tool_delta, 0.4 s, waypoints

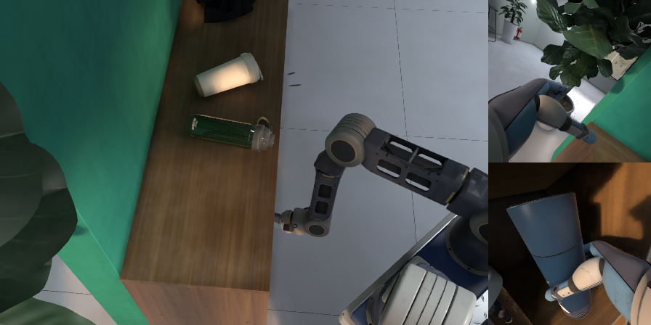R -17 1389 624, -74 48 -47, -54 -1 84, 73, tips 13 -4 105, 17 85 106, 3 78 106, -11 78 103. L -6 986 178, -56 14 82, 83 -1 56, 81, tips 13 10 103, 18 -89 104, 3 -89 105, -11 -90 102. Camera 1845, -1 85 53, 100 2 0

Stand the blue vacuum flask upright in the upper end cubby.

R499500500500501500504t500497500i500505498m500505500r500506500 L500500500500500500500
